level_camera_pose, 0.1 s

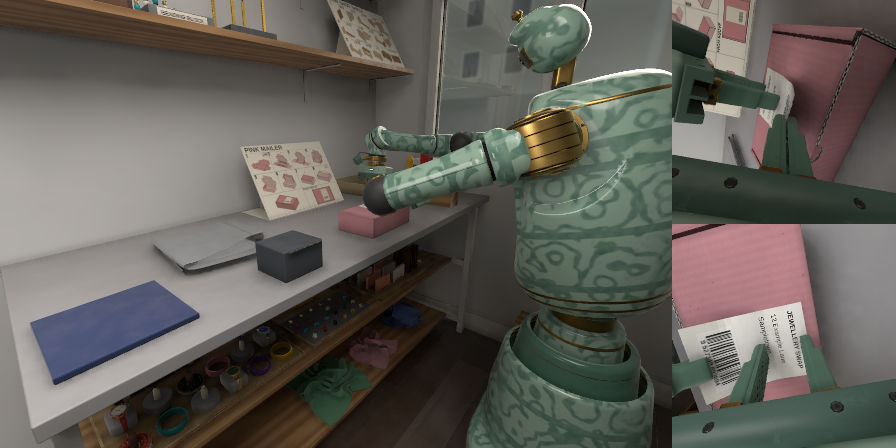R 120 256 1086, -12 98 -15, -76 1 65, 34. L 178 245 1030, -65 51 57, 38 86 -33, 0. Base. Camera 338, -1 30 95, 100 2 0
R530564522488598485424501565034 L545561508435551557538586467000 B500500500

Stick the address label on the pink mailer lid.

R530566522487598486424500565034 L545561508435550557538587467000
